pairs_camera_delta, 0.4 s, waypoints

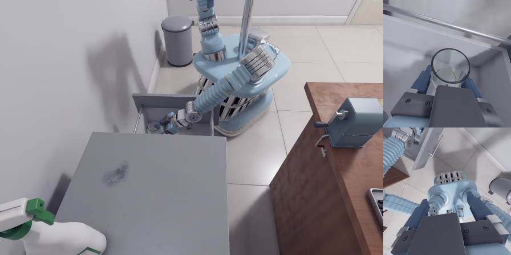R 38 -508 855, 4 61 79, -65 -59 48, 94. L -168 23 1030, -78 41 47, -5 -79 61, 70. Camera 877, -4 -61 -79

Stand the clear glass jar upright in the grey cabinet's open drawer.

R: position x=+0 y=+0 z=+0 rotation rx=-0.1 ry=+0.0 rz=+0.0 | L: position x=+1 y=+3 z=+2 rotation rx=+0.0 ry=-0.5 rz=-0.7 grip=-4
